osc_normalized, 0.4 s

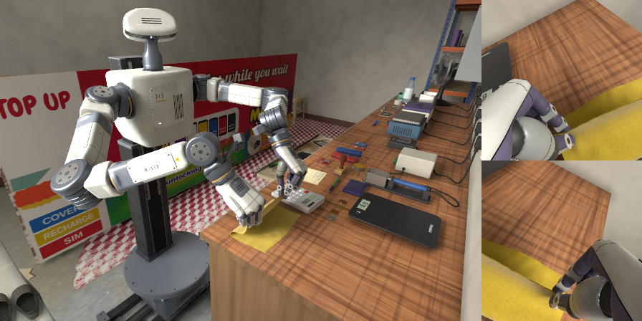R 658 -179 197, -5 26 -96, 100 1 -5, 0, tips 14 39 126, 16 53 126, 6 44 68, -10 41 61, -22 40 55. L 660 -21 199, -5 -26 -97, -100 -1 5, 0, tips 15 -39 125, 17 -52 126, 6 -45 65, -10 -42 57, -22 -41 52. Base. Camera 974 -635 622, -56 71 -43, 78 62 2

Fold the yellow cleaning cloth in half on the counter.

[0.134, -0.004, -0.127, -0.010, 0.295, -0.005, 1.00, 0.003, -0.006, 0.000, 0.006, 0.002, -0.001, 0.000, 0.000, 0.000, 0.000, 0.000, 0.000, 0.000, 0.000, 0.000, 0.131, -0.001, -0.132, 0.006, 0.300, -0.006, 1.00, 0.000, 0.000, 0.000, 0.000, 0.000, 0.000, 0.000, 0.000, 0.000, 0.000, 0.000, 0.000, 0.000, 0.000, 0.000, 0.000, 0.000, 0.000]
